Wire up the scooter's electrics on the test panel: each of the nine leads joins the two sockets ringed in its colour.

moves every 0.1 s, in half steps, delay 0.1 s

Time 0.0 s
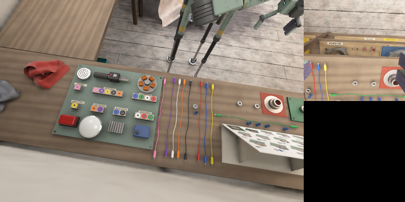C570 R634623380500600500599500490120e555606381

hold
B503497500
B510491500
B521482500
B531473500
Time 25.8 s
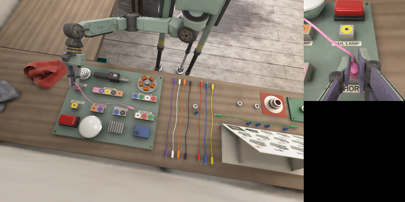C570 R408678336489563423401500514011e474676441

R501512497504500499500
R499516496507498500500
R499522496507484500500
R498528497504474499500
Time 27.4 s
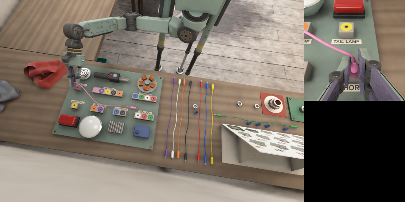C570 R408678336489565425401499514011e474674441

hold
hold
hold
hold
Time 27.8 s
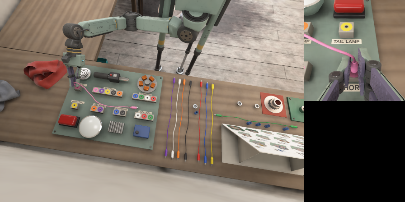C570 R408678336489565425401499514011e473674440

hold
hold
hold
hold
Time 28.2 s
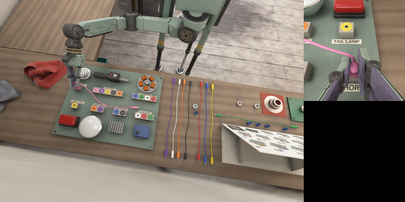C570 R408678336489565425401499514011e473674440

hold
hold
hold
hold
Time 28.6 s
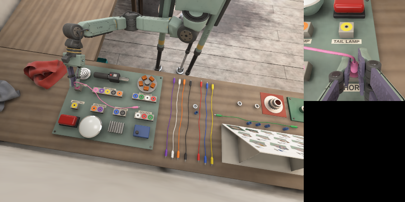C570 R408678336489565425401499514011e473674440

hold
hold
hold
hold
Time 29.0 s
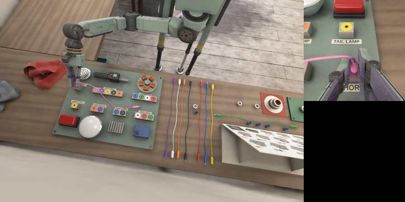C570 R408678336489565425401499514011e473674440

hold
hold
hold
hold
